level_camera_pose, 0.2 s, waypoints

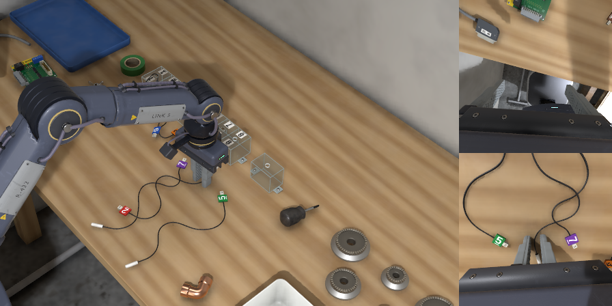R -39 1179 1047, 0 100 0, -74 0 67, 16. L -555 1040 1237, 0 100 0, 79 0 -61, 110. Camera 1191, 1 72 69, 100 -2 0
R490795512500600500426500567016 L361760559500600500579500439110

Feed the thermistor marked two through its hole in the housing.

R490795512500600501426500567013
